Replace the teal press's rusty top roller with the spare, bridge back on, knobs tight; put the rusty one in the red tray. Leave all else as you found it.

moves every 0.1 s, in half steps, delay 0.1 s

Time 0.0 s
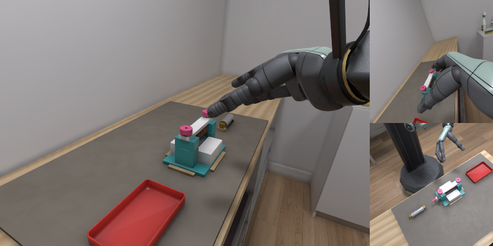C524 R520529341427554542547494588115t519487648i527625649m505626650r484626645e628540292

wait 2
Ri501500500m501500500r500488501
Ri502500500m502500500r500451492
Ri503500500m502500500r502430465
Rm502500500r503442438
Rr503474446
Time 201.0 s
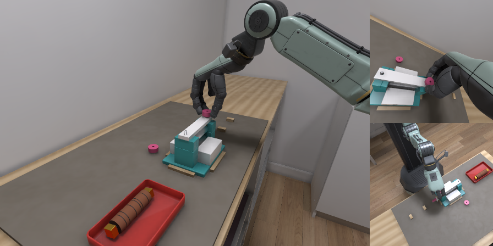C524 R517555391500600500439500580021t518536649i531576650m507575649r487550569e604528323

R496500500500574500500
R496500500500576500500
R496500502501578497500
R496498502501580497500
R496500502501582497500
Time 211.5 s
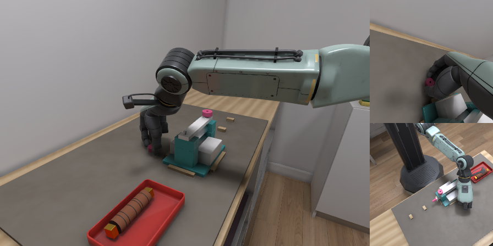C524 R478579381500600500460500592025t520534649i531579650m508577650r487549579e573506323

Ri500498500
Rt501505499i499498499m500496499r500500498
Rt501509497i499497498m500496498r500500496
Ri499497499
R500498500t500510498i500495499m500494498r500500496
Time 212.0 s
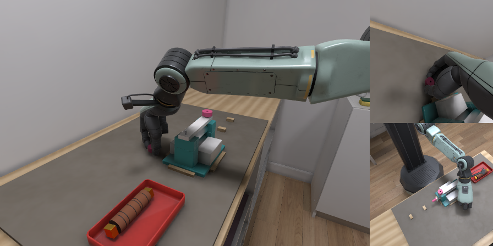C524 R478579381500600500460500592022t520535648i530577649m508576649r487549576e573506323

R500488500r500500497
R502474499500496500500r500500497
R505464496500480500500r500501497
R510460494500464500500
R512462493500454500500t501511497i499495499m499494498r500501497
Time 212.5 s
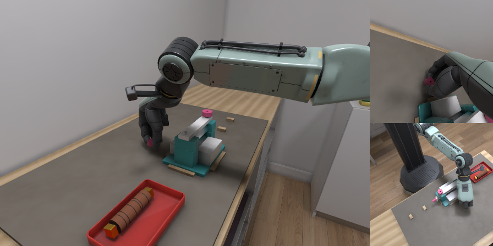C524 R480572380500600500447500585022t519535649i531576650m509575650r487549571e578511322

R511470491500448500500t501512497r500501497
R511474491500444500500t501514496i499494498m499493497
R511476491500442500500i499493498m500492497r500501498
R513476490498440501500r500501499
R516478487497440499500
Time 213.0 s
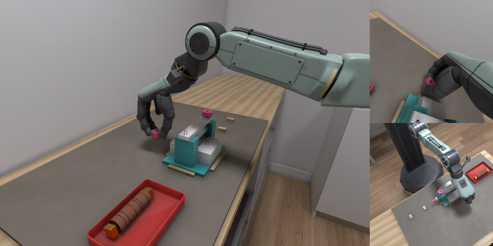C524 R483565378500600501414500550021t520535648i531576650m508575650r487551568e586517325

R516476487497440499500
R516476487498438501500
R518476486498434501500
R519478484497430499500
R521476483497426499500
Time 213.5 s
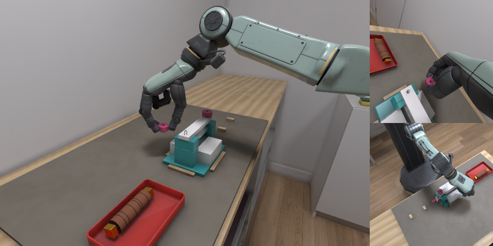C524 R488558373500600501401500484021t520535648i531576650m508575650r487551568e587513334

R525476481497422499500
R527478481497420499500
R528480478499418498500
R529482475499418498500
R531484475498420496500
